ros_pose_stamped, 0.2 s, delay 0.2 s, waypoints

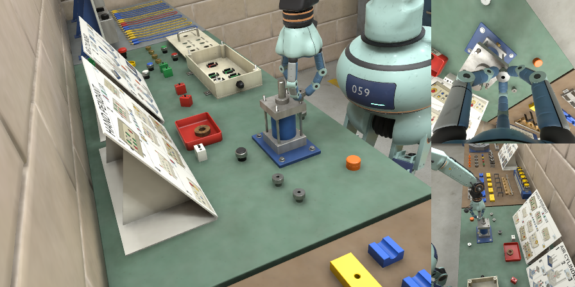R 418 0 155, 0 0 -100, 22 98 0, 19, tips 0 -17 146, 15 8 146, -16 9 146. Base. Camera 1046 455 546, -52 -65 -55, -71 69 -15
pose: {position: {x: 0.4182, y: -0.0001, z: 0.1545}, orientation: {x: -0.111, y: -0.994, z: 0.001, w: 0.000}}
gripper: {position: 0.0187}
thumb: {thumb_x: 0.0000, thumb_y: -0.0171, thumb_z: 0.1460}
index: {index_x: 0.0148, index_y: 0.0082, index_z: 0.1463}
middle: {middle_x: -0.0156, middle_y: 0.0090, middle_z: 0.1458}
base: {forward: 0.0000, left: 0.0000, turn_left: 0.000}

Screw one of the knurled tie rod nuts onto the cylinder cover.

pose: {position: {x: 0.4183, y: -0.0001, z: 0.1503}, orientation: {x: -0.142, y: -0.990, z: 0.001, w: 0.000}}
gripper: {position: 0.0040}
thumb: {thumb_x: 0.0000, thumb_y: -0.0055, thumb_z: 0.1410}
index: {index_x: 0.0000, index_y: -0.0015, index_z: 0.1372}
middle: {middle_x: -0.0003, middle_y: 0.0004, middle_z: 0.1378}
base: {forward: 0.0000, left: -0.0002, turn_left: 0.000}
